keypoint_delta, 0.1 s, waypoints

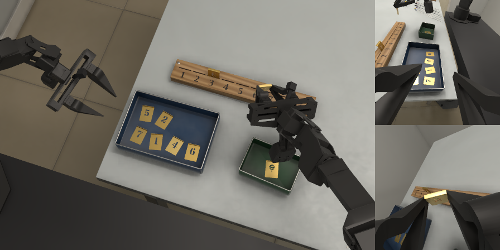R 94 1154 533, -34 54 77, 93 30 20, 29. L -262 1130 500, 73 56 -40, -51 4 -86, 51. Camera 1297, -6 93 36, 100 7 0

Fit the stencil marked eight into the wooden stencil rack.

R505507510535521504518513490 L494499500499503500496507502
